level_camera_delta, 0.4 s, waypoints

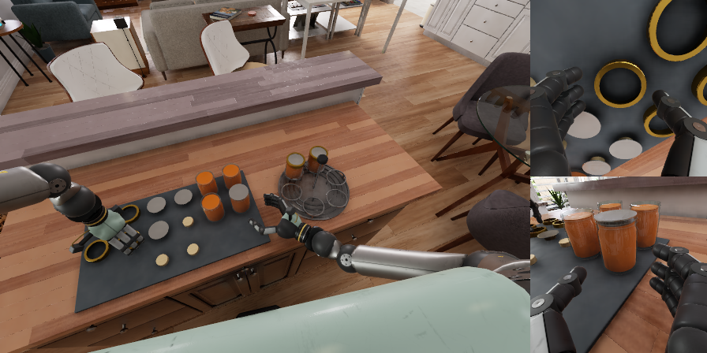R -14 677 354, -83 13 54, 55 0 84, 78, tips 0 -49 145, 23 47 147, 0 47 146, -23 47 147. L -455 689 263, -1 100 -1, -85 0 53, 84, tips 0 51 145, 23 -50 146, 0 -50 147, -23 -50 147. Base. Camera 741, 0 80 59, 100 0 0

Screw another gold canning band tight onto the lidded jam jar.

R500500500500500500501i500500500m500501500r500501500 L499515502500500500484t500489500i500509500m500509500r500509500 B500500500
